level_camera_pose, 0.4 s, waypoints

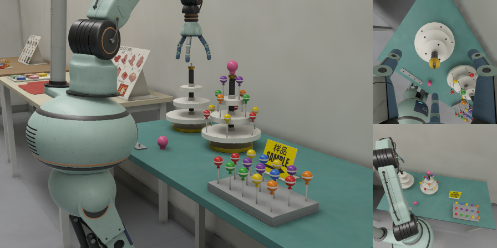R 21 184 1912, 0 100 -1, 74 -1 -67, 142, tips 0 -80 147, 69 40 147, -69 40 147. Base. Camera 499, 0 24 97, 100 0 0
R505546728500600499574499433142t500500500i500500500m500500500 B500500500

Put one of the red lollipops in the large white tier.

R505546726500600499574499432136t500507499i496497500m505497499
